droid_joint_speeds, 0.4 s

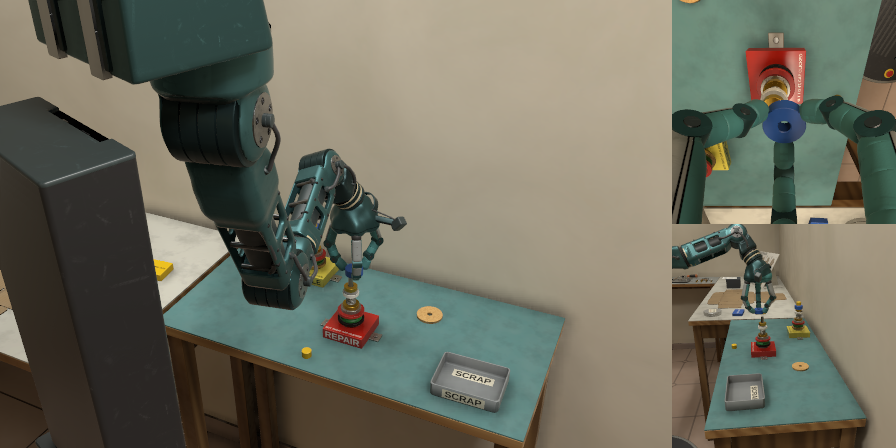R joints -32 19 91 -26 -79 -140, 490 204 174, 0 0 -100, -99 16 0, 31, tips 0 -23 152, 20 12 152, -22 13 152. Torso joints 825. Base. Camera -330 -638 949, 59 64 -50, 73 -68 -2

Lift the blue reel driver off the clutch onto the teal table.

[0.27, -0.39, -0.06, 0.21, 0.58, -0.28, 0.89, 0.000, 0.000, 0.000, 0.000, 0.000, 0.000, 0.000, 0.000, 0.000, 0.000, 0.000, 0.000, 0.000]
